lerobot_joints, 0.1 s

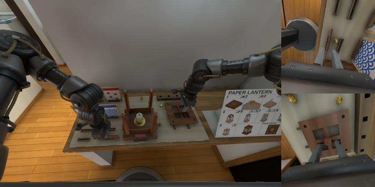R joints 101 33 -124 101 -61 4 62, 521 -279 93, 0 0 -100, 100 7 0, 44. L joints 102 21 -128 137 -57 -16 110, 348 185 94, 1 0 -100, 100 4 1, 24. Torso joints 698. Base. Head 0 48. Camera 129 -8 657, 67 0 -74, 0 -100 -1
{"right_j1.pos": 100.5, "right_j2.pos": 32.5, "right_j3.pos": -124.0, "right_j4.pos": 100.7, "right_j5.pos": -60.8, "right_j6.pos": 3.6, "right_j7.pos": 62.3, "right_grip.pos": 40, "left_j1.pos": 101.7, "left_j2.pos": 20.8, "left_j3.pos": -128.1, "left_j4.pos": 136.6, "left_j5.pos": -57.5, "left_j6.pos": -16.0, "left_j7.pos": 109.9, "left_grip.pos": 22, "t1.pos": 698.2, "forward.pos": 0.0, "left.pos": 0.0, "turn_left.pos": 0.0, "pan.pos": 0.0, "tilt.pos": 47.9}

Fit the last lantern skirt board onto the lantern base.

{"right_j1.pos": 100.5, "right_j2.pos": 32.5, "right_j3.pos": -124.0, "right_j4.pos": 100.7, "right_j5.pos": -60.8, "right_j6.pos": 3.6, "right_j7.pos": 62.3, "right_grip.pos": 40, "left_j1.pos": 98.4, "left_j2.pos": 21.6, "left_j3.pos": -126.3, "left_j4.pos": 135.7, "left_j5.pos": -59.9, "left_j6.pos": -17.6, "left_j7.pos": 109.7, "left_grip.pos": 22, "t1.pos": 698.8, "forward.pos": 0.1, "left.pos": 0.0, "turn_left.pos": 0.0, "pan.pos": 0.0, "tilt.pos": 47.9}
